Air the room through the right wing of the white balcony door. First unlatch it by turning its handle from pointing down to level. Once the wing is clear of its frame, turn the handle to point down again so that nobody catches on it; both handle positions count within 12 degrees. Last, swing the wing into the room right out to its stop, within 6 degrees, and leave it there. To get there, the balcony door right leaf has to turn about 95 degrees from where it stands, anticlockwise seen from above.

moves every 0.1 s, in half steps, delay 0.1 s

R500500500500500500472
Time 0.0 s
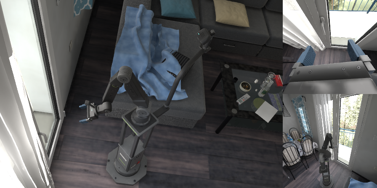C554 R455898483413550495488490599094

R484506491498498499500
R459518479496494501500
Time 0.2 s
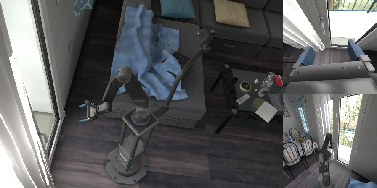C554 R455898483414550494488490599093

R435528467496490501500
R425534459494488500500
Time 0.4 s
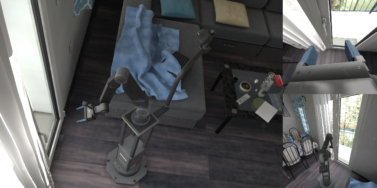C554 R449901480414550491485492599076

R419538458494486500500
R416540459493486502500
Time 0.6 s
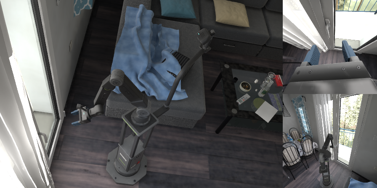C554 R441904475414549486481494598066

R415542463493488502500
R417544463494488500500
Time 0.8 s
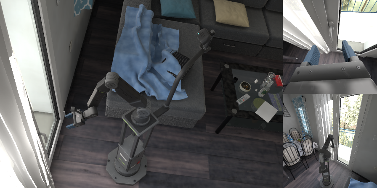C554 R432909471414548481476496597066

R422542467494488500500
R432538470496490501500
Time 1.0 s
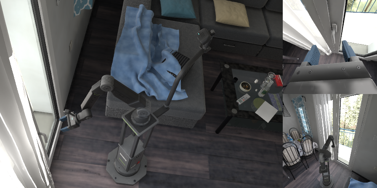C554 R423913468415548476472498596066

R454526481496494501500
R480510491
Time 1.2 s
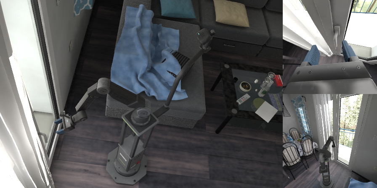C554 R416917465416547473469500595066

hold
R500500500
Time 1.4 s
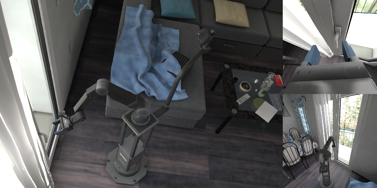C554 R415918464416547472468500595066

R500500500500500500488
R495522503499500504500
R490554505498500508500
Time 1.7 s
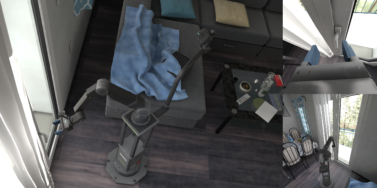C554 R415918464416547472468500595066

R485582508495500517500
R479596508492498525500
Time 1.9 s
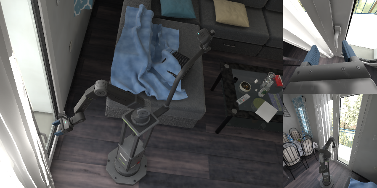C554 R414923465415544471468500595065

R475596507490498532500
R474584502487500536500
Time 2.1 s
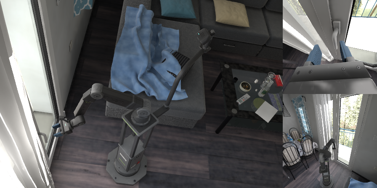C554 R411933465412536470468500595054

R473568498487500536500
R471556497488498538500
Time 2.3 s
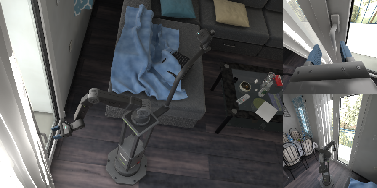C554 R409942466408523468467500595054

R468546494488498538500
R465538491486500538500
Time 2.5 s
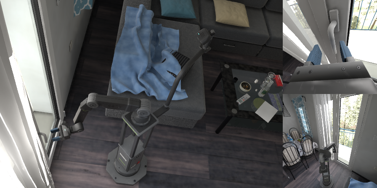C554 R405948465406509467467500594054

R458526487488500532500
R452518485492498525460
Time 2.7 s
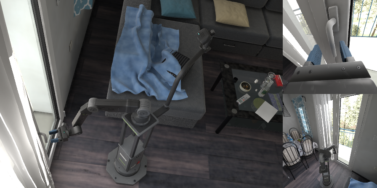C554 R402953464406494467467500594054

R453508483495498515460
R461500485498500508460
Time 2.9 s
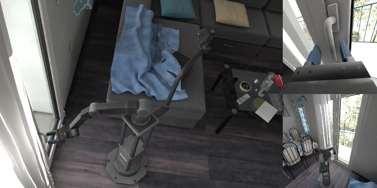C554 R397955463407484466466500594054

R474496490
R489496494500500500460
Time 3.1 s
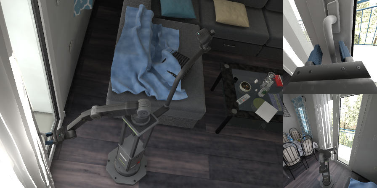C554 R393955461408480467466500594046

R496498499501500498464
hold
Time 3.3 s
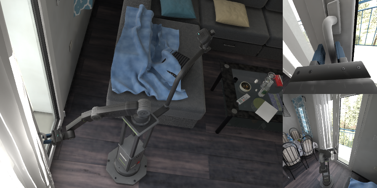C554 R391955461408480467466500594028

hold
hold
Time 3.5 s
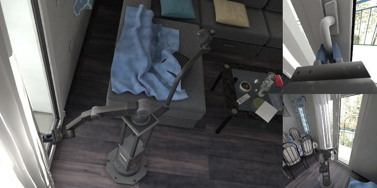C554 R391955462407481467467499594018

R501500498511498499500
R502500507526498498500
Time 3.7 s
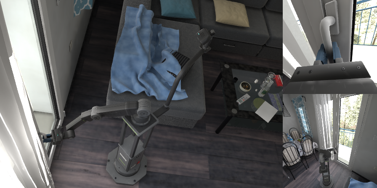C554 R391955462407481467467499594018

R502500513537500497500
R501498517543500497500
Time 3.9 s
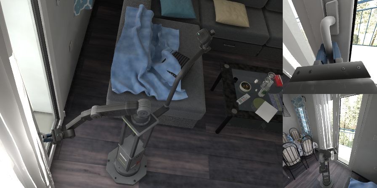C554 R391955463407484466466493594018

R500496519545498497500
R500494519545498497500
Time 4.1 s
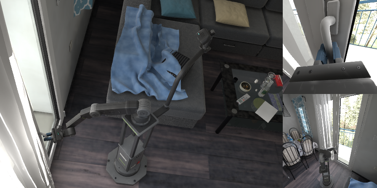C554 R392955465407490464467481592018

R501492517545498497500
R501490517545498497500
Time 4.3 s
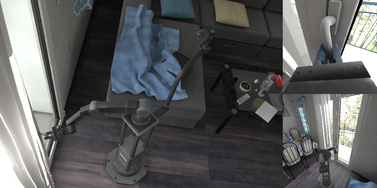C554 R392955467407496463466468589018

R501488517545498497500
R499488516545500497500
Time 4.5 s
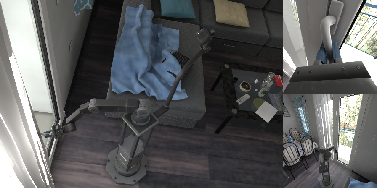C554 R392954469407503463465457583018

R500486515545500497500
R500484515545498497500
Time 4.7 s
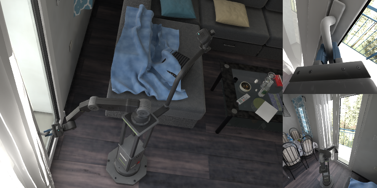C554 R392953472407509464465445576018

R500482513545498497500
R501482511545498497500
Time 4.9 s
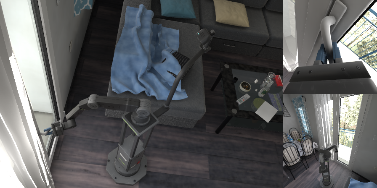C554 R392952474407515466464435568018

R499480510545498497500
R499478508545498497500
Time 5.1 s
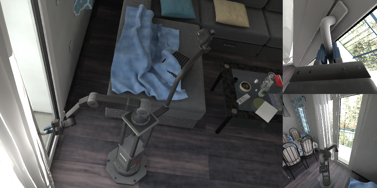C554 R392950475408521468463427558018

R500478506544498499500
R499478504544498499500
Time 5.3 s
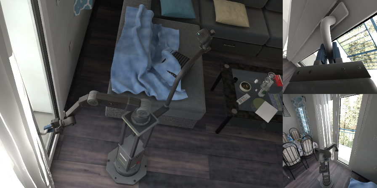C554 R392948477408527472462420546018

R499476504545496497500
R499476502545496497500
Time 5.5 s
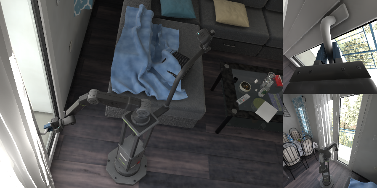C554 R393947478408531476462414534018

R500478500540498498500
R501480496534496500500
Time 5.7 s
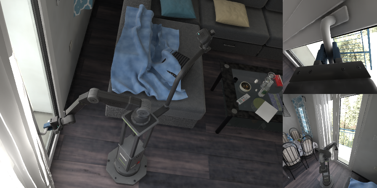C554 R393944479409536481460411521018

R514486494521494500500
R530492493510490501500
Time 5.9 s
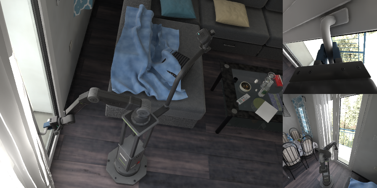C554 R393943480409539486460409511018

R552496493504484501500
R568498496504480501500
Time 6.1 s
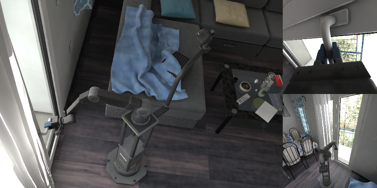C554 R395942480409539485459409507018

R586498500502476501500
R599500504502474501500
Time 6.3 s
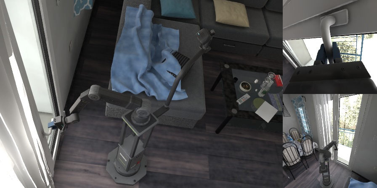C554 R402942480410539480459409504018

R606500510500472500500
R606502515498472499500
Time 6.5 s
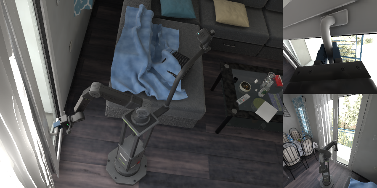C554 R412942481412539472460409500018

R605504520496472499500
R605506525494474498500
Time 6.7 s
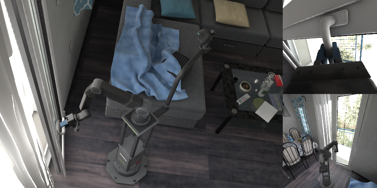C554 R423941483415539463460409496018

R604508531491474495500
R602510534489474494500
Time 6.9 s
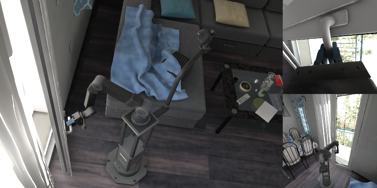C554 R434942486420538454460408494018

R601510540487474494500
R601512545486476491500
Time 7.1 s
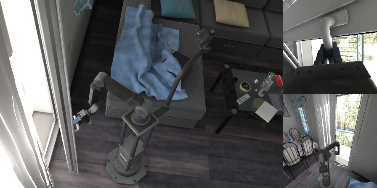C554 R444942490425537445460409493018

R598514550485476489500
R595514551485476489500
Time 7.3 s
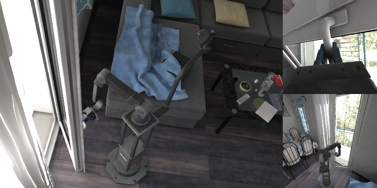C554 R455943495432536437458409494018

R591516556483476486500
R589516557480476483500
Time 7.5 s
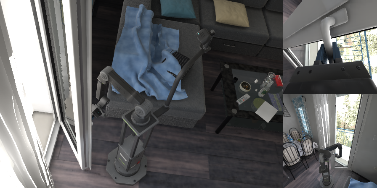C554 R465944500439534428456410495018

R586518559479476481500
R580520559478478478500
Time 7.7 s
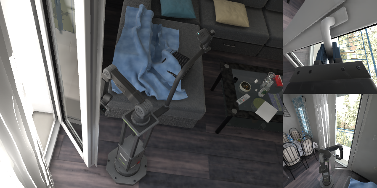C554 R474945507448532421451413497018

R574520553476480476500
R565520546475482473500
